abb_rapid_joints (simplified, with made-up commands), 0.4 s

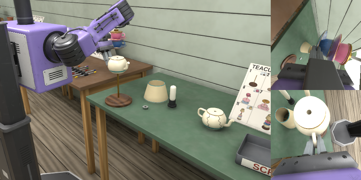R joints 116 10 63 91 -28 -118 29, 460 -72 220, -7 -44 -90, -99 15 0, 14. L joints 89 53 83 96 118 22 -134, 642 100 259, 53 -75 -39, 22 -32 92, 4. Torso joints 697. Base. Camera -458 -942 594, 74 55 -40, 60 -80 0
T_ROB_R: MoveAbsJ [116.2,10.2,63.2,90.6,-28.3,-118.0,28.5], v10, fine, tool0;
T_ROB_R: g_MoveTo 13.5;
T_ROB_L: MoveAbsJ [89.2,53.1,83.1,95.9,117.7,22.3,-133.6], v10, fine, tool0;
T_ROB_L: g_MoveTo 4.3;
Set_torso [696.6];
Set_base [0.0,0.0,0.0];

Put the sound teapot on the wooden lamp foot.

T_ROB_R: MoveAbsJ [107.0,8.6,61.1,89.4,-38.9,-111.7,28.4], v200, fine, tool0;
T_ROB_R: g_MoveTo 0.5;
T_ROB_L: MoveAbsJ [88.8,53.4,83.6,96.4,118.0,21.8,-133.9], v10, fine, tool0;
T_ROB_L: g_MoveTo 0.0;
